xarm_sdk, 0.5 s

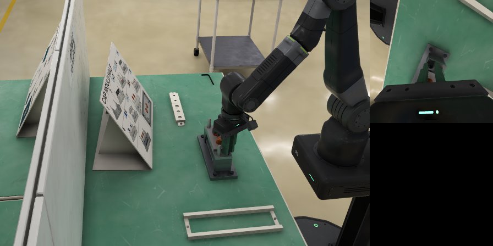R 450 -2 93, 0 0 -100, 87 49 0, 16. Base. Camera 797 1026 917, -16 -81 -56, -99 17 4
arm.set_servo_cartesian([449.6, -1.8, 93.3, -179.9, 0.0, 119.5])
arm.set_gripper_position(120)
base.move(0.0, 0.0, 0.0)

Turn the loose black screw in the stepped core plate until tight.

arm.set_servo_cartesian([449.5, -2.0, 93.4, -179.8, 0.0, 119.5])
arm.set_gripper_position(0)
base.move(0.0, -0.1, 0.0)
